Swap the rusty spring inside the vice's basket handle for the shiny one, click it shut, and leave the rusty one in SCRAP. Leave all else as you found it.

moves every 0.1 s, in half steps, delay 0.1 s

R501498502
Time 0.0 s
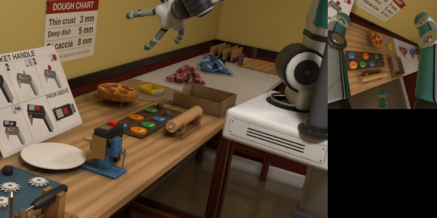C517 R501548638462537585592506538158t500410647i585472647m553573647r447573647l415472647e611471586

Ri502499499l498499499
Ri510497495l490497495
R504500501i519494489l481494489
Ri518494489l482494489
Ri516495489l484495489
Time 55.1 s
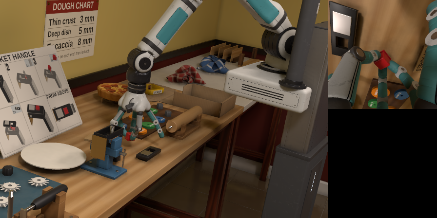C517 R492646648499600500454500589020t500481647i599468640m510515646r490514647l401468640e552504674

Ri493502504l506502504
R501494498i495502503l506502503
R492478491500498500500i495502503
R480458483500496500500l502501501
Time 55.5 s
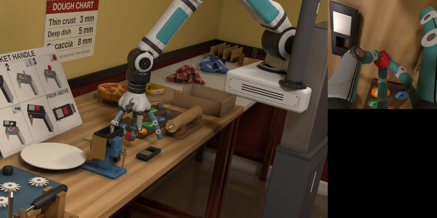C517 R492645648500600500453500588020t500481647i591470644m510515646r490514647l409470644e553504674

R469436472499492502500m498494497r503491495l501501500
R464422462499486502500
R465416452500480500500
R471418443500476500500
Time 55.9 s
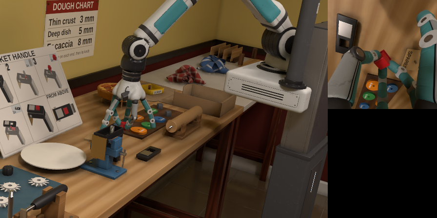C517 R485633642499600500448499585020t500481647i589471645m510515646r490514647l411471645e555501674

R483432432500470500500
R492448424501466498500
R497462420501464498500
R497470420500464500500
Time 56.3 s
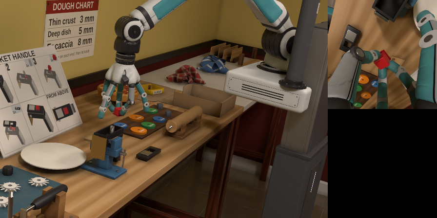C517 R480617625500600500428500569020t500481647i589471646m510515646r490514646l411471645e557503668

R495474419498464499500
R495476421498466499500
R496482436499472502500
R498490458499482502500
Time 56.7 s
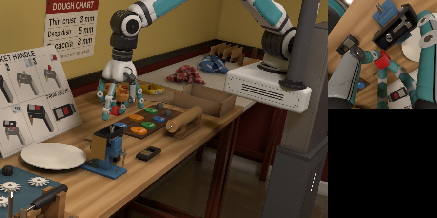C517 R479612607500600500412500548020t500481647i589471646m510515646r490514646l411471645e556509660

R500494479500490500500
hold
hold
R503498503
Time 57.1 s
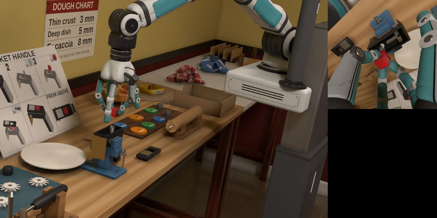C517 R479612603500600500409500542020t500481647i589471646m510515646r490514646l411471645e556510659

hold
hold
R502518501t500510495m499494498r502492497
R502538501498498499500
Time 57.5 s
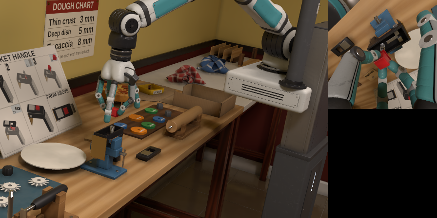C517 R479613603500600500409500542020t500481647i589471646m510515646r490514646l411471645e556511658

R500540500
R501528502
R501520502
R503516503
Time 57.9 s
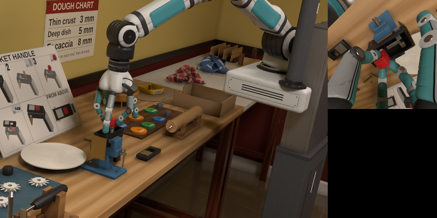C517 R478621603500600499409500541020t500481647i589471646m511515646r490514647l411471645e554514658

R502508501
hold
hold
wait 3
R503500503
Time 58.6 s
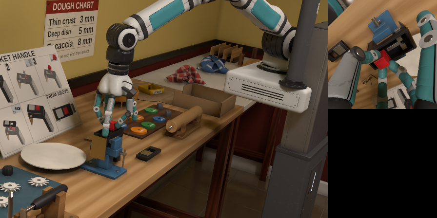C517 R478622603500600499409500541020t500481647i589471646m511515646r490514647l411471645e553515657

hold
Rr502491496
R504500501
hold
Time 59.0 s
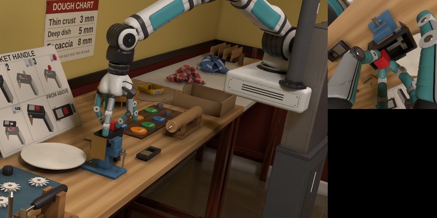C517 R478622603500600499409500541020t500481647i589471646m511515646r490514647l411471645e554515657

Rt500508496m499496498r502493497
Rt500503499m500499500r501498499
Rt500499500m500501500r500501500
Rm501501500r499501500
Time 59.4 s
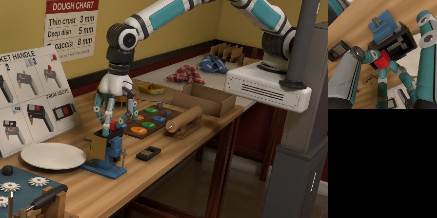C517 R479622603500600499409500541022t500480647i589471646m511515647r490515647l411471645e554515657

Rt500499500
Rt500499500m501501500r499501500
Rt500497500m502502500r497502500
Rt500493499i508497496m504505500r494506500l492497496
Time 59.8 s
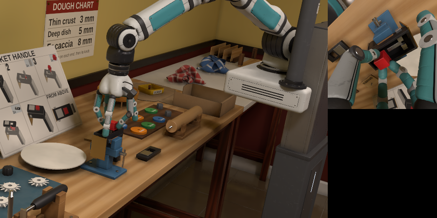C517 R479622603500600500409500541025t500478647i589471646m512517646r489516647l411471645e554515657

Rt500492499i513496492m505506500r494507499l487495493
Rt500495500i516495490r496506500l487495492
Rt500498500i515495490l487496491
Ri511496492l488496491
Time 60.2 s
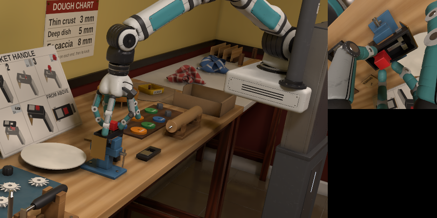C517 R479622603500600500409500541040t500471647i604466636m516522646r484523647l397467637e554515657

R502494501i508497493
R502476501l495498495
R507458504t500498500i503499497m501502500r499501500l498499498
R522454523t500495500m503505500r497504500
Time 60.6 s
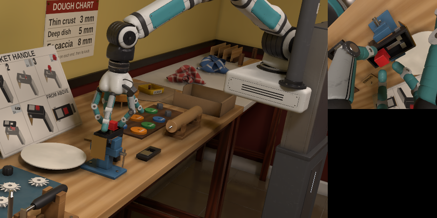C517 R478619603500600499409500541041t500471646i611464630m517523647r483523647l389464631e554514658

R540460546499500502500t500492500m505507500r495507500l497499497
R559482566t500492500m505507500r495507500
R570506578t500495500
R572530578
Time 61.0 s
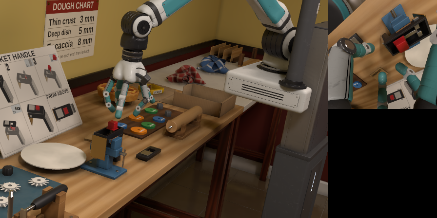C517 R488613614499600499409500541057t500463647i612463629m521529647r479529647l389464631e561501664

R567546575
R562560571
R557568566
R549580551
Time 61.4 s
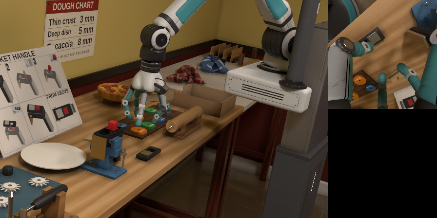C517 R504627632499600499409500541060t500462647i612463629m522531647r478531647l389464631e566492671

R540588535
R526580516502502499500
R513558504
R504530499500502500500
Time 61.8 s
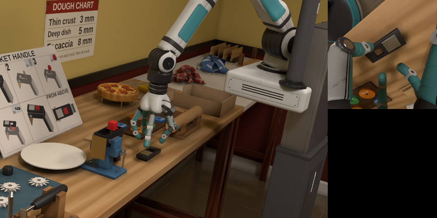C517 R509644636500600500409500542060t500462647i612463629m522531647r478531647l389464631e561499668

hold
hold
hold
hold
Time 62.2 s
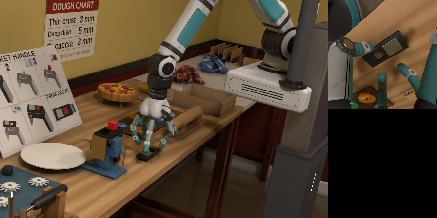C517 R509645636500600500409500542060t500462647i612463629m522531647r478531647l389464631e560499668

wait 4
R497520495
R494540492
R495542494
R499530498
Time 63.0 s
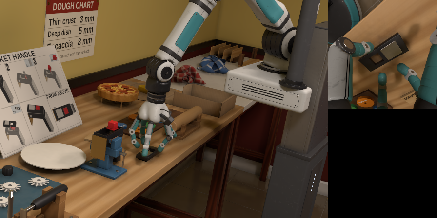C517 R509650635500600500409500542060t500462647i612463629m522531647r478531647l389464631e558503666

R504514501
hold
R501498502
Rt500502500m499499500r501498500l499500499
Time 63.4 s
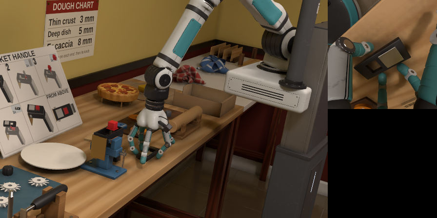C517 R508654635500600500409500542060t500462647i612463629m522531647r478531647l389464631e556506665

Rt500505500m497496500r503495500
hold
Rt500505500m497496500r503495500
Rt500505500m497496500r504495500
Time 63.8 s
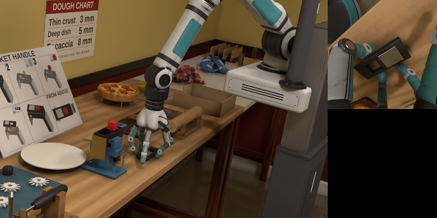C517 R508654635500600500409500542052t500466646i612463629m520528647r480527647l390464632e556506665

Rt500505500m497496500r504495500
Rt500505500m497496500r504495500
Rt500499500m497496500r500500499
Rt500506497i499500501m497496498r504494497
Rt500513494i495502505m494492495r507490494l501500501
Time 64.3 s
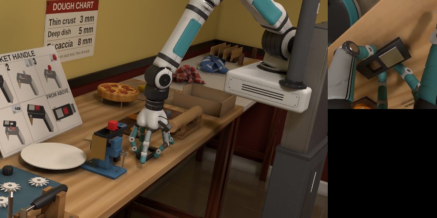C517 R508654635500600500409500542045t500469647i612463629m518525647r483524648l390464632e556506665

R502496501t500519491i494502505m492489493r509487493l504501504
R502486501i494502505m493489494l507502505
R502474501t500517492i494502505m494489495r507487494l507502506
R502466501i494502505m495489495l506502505
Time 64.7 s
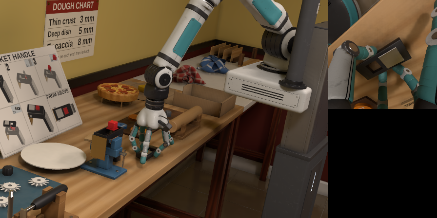C517 R508652635500600500409500542041t500471646i606465635m515524646r485523646l395466636e557504666

R504462501i494502504l506502504
R504474501i494502504r506487494l504502503
Ri495502503l502501501
Ri494502504m495488495
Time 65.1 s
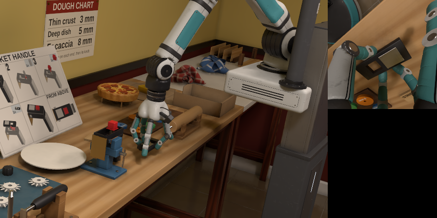C517 R508646635500600500409500542041t500471646i599468640m516523646r484523646l403469642e559501667

hold
R501494502i495501503m496488495r505486494
R500476506
R498452508499498502500
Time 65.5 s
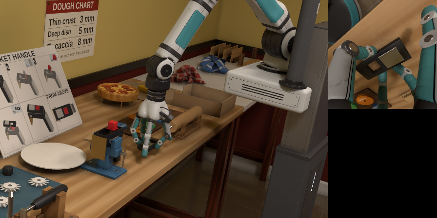C517 R508646635500600500409500542041t500471646i594469643m516523646r484523646l405469643e560500668

R490426499
R481408488500498500500
R468408469
R460416452
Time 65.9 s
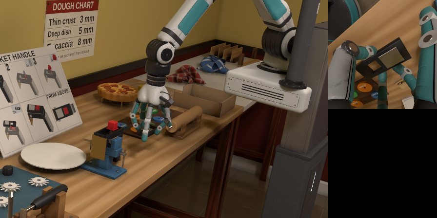C517 R504629634499600499409499541041t500471646i593469644m516523646r484523646l405469643e566493671

R453428442
R448436436500502500500
R444452429
R441468426m497488495r504486495
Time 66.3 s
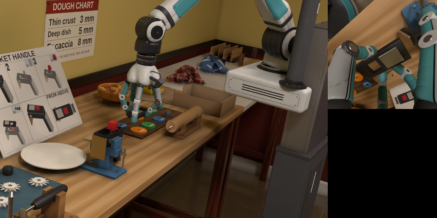C517 R493614620499600500409500542041t500471646i593469644m516523646r484523646l405469643e564496667

R437490425
R439508425500500500500
R453514442
R467510459
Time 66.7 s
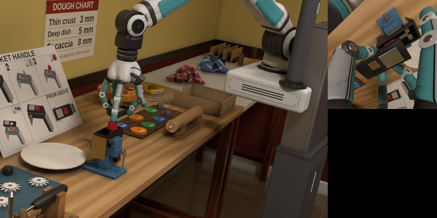C517 R481613605500600500409500542041t500471646i593469644m516523646r484523647l405469643e557508660

R485500481
R497498495
R502496501m497487495r503485494
hold
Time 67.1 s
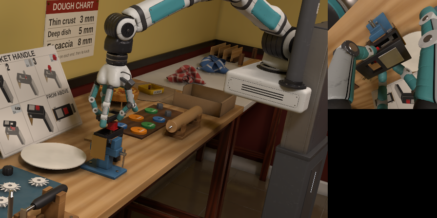C517 R477614599500600500409500542041t500471646i593469644m516523646r484523647l405469643e554515656

R502500501
R502510501
R501522498500498500500
R502524499
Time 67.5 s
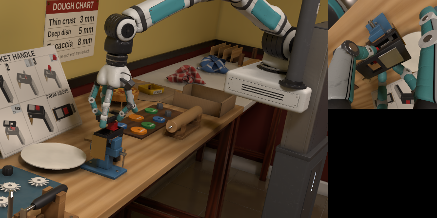C517 R476616599500600500409500542041t500470646i593469644m516523646r484522647l405469643e553517656

R504522501
R503518503
R501514502
R502514501
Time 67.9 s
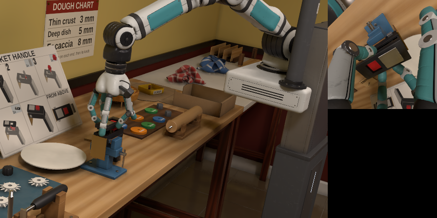C517 R477621599500600500409500541041t500470646i593469644m516523646r484522647l405469643e553518655

R504514501
R504508501
Rm498487495
hold
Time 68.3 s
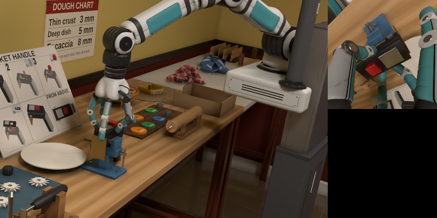C517 R476624599500600500409500541041t500470646i593469644m516523646r484522647l405469643e552520655

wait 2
Rt500513495m497491497r504490496l496499497
Rt500504499m500497499r501496499l499499499
Rt500499500m501500500r499500500l499500500
Rr499500500
Rm501501500r499501500
Rt500500499
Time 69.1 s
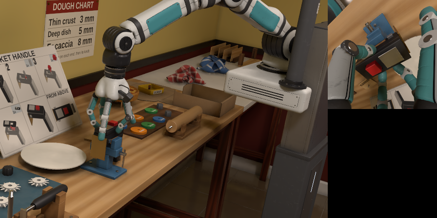C517 R476624599500600500409500541044t500468647i593469644m517524646r483524647l406470644e552520655

Rt500497500i504499498m502503500r497503500l496499498
Rt500493500i509497494m505506500r494508500l492497494
Rt500492500i513496491m505506500r494508499l488496491
Rt500496500i513496490r496505500l492497494
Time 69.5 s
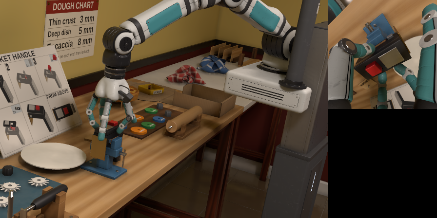C517 R476624599500600500409500541057t500462646i600467639m521529646r479530647l401468641e552520655

Ri511497492r499501500l487496489
Rt500501500i508498494l491497492
R502494501
R502478501i502499498l494498495
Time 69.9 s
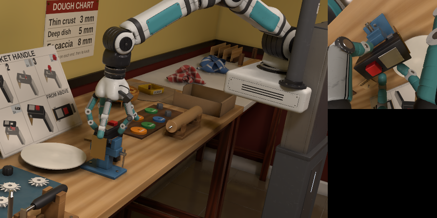C517 R476624599500600500409500541061t500461646i612464630m522531646r478531647l393465634e552520655

R502462499500502500500t500501500m500499500r501499500l494498495
R503462489t500505500i502499498m498496500r503496500
R502474480t500508500m495494500r505493500
R501486484t500510500m494492500r506491500
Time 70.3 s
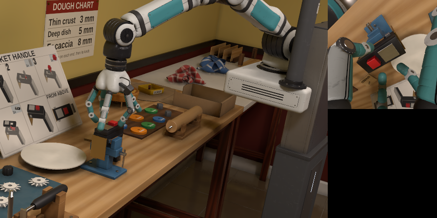C517 R476617596500600500409500542053t500466646i612464630m521528646r480528647l388464630e553518655

Rt500511500m493491500r507490500
Rt500511500m493491500r507490500
Rt500505500m497496500r503495500
Rt500505500m497496500r503495499
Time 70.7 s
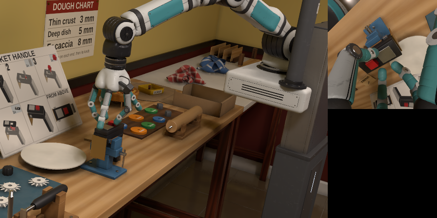C517 R476616596500600500409500542029t500478647i613463629m514519647r487517647l387464629e553519654

Rt500505500m497496500r504495499
hold
Rt500505500m497496500r503496500
Rt500505500m497496500r503496500
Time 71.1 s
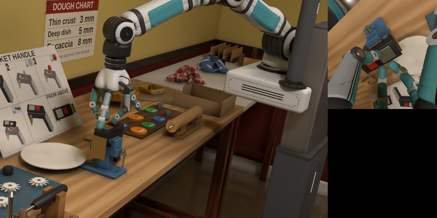C517 R476616596500600500409500542019t500483647i613463629m511515647r490513646l387464629e553519654

Rt500505500m497496500
Rt500505500m497495500r503496500
Rt500505500m497495500r503496500
Rt500505500m497495500r503496500
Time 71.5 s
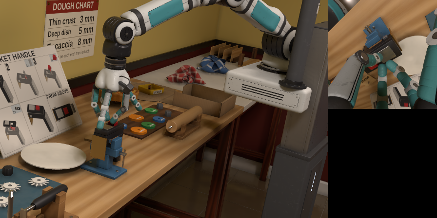C517 R476616596500600500409500542008t500489647i613463629m508511647r493509647l387464629e553519654

Rt500505500m496495500r504495501
Rt500505500m495494501r505495502
R504500501t500502499m494494501
R504508501t500506497i499500501m494494495r506493496l501500501
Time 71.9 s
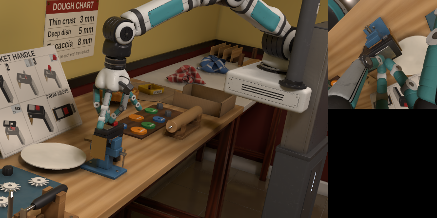C517 R476617596500600500409500542001t500494647i613463629m507507651r494506651l387464629e553519654

R501516502t500512493i497501503m491489490r510488492l504501504
R501518502t500513493i492503507m491490490r511489492l506502505
R504518501t500505498m495496496r506496497l507502506
R504526501t500503498i493502506m496497496r505497497l506502505
